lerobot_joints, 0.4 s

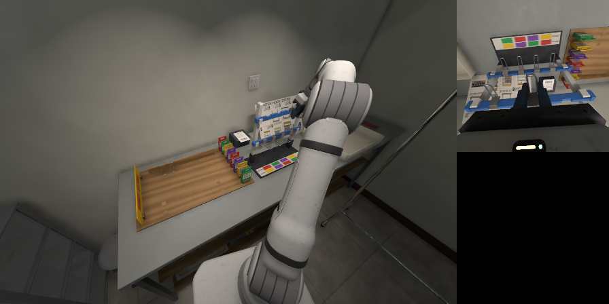R joints 40 28 70 17 73 -57, 586 -357 355, 31 11 -95, -25 97 3, 19. Torso joints 526. Base. Head -14 41. Camera 5 129 715, 73 -18 -66, -24 -97 0
{"j1.pos": 39.8, "j2.pos": 28.4, "j3.pos": 69.5, "j4.pos": 17.0, "j5.pos": 72.7, "j6.pos": -57.5, "grip.pos": 17, "t1.pos": 525.6, "forward.pos": 0.0, "left.pos": 0.0, "turn_left.pos": 0.0, "pan.pos": -14.2, "tilt.pos": 41.3}

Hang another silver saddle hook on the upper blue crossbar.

{"j1.pos": 39.3, "j2.pos": 38.9, "j3.pos": 53.2, "j4.pos": 16.6, "j5.pos": 76.4, "j6.pos": -55.5, "grip.pos": 0, "t1.pos": 525.6, "forward.pos": 0.2, "left.pos": 0.0, "turn_left.pos": 0.0, "pan.pos": -14.2, "tilt.pos": 41.3}
